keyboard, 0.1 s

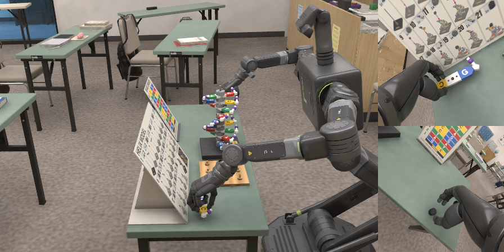R 190 760 1974, 1 100 0, -98 1 -19, 38, tips 15 20 124, 24 73 125, 6 73 125, -10 40 66, -21 39 59. L 22 786 1104, 0 100 0, 100 0 6, 21, tips 15 -28 124, 24 -63 126, 6 -65 125, -10 -40 63, -21 -39 57. Base. Camera 821, -1 41 91, 100 3 0

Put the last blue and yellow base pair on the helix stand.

R> x1 L> d2 r17 w9 e1 x15 little 0 -1 0
